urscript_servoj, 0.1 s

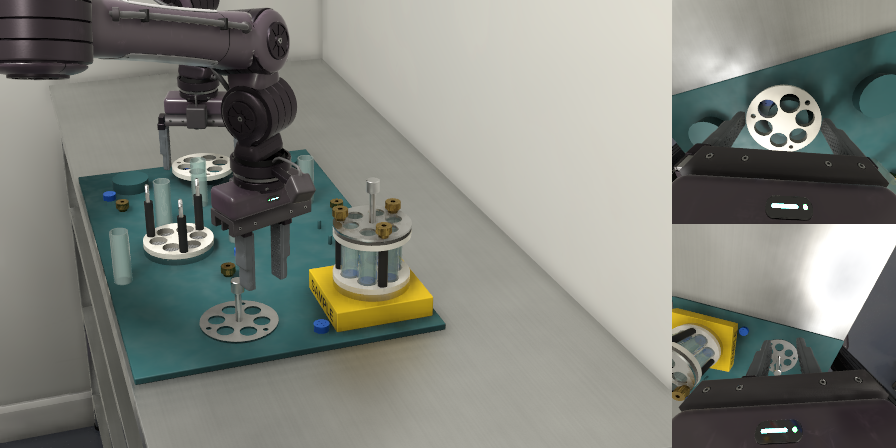R joints 123 60 -133 107 -72 11 22, 450 -333 132, -1 0 -100, -94 -34 1, 35. L joints 102 41 -126 95 -61 7 32, 496 238 40, 0 0 -100, 94 -35 0, 110. Torso joints 822. Base. Camera 173 -1420 748, 29 85 -44, 95 -32 0
servoj([2.1458, 1.0549, -2.3266, 1.8700, -1.2620, 0.1912, 0.3910]) # right
rq_move(173) # right
servoj([1.7787, 0.7146, -2.2024, 1.6496, -1.0661, 0.1196, 0.5589]) # left
rq_move(0) # left
set_torso([0.822])
set_base([0.000, 0.000, 0.0000])

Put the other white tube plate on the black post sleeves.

rq_move(35) # left
set_base([0.000, 0.000, -0.0002])
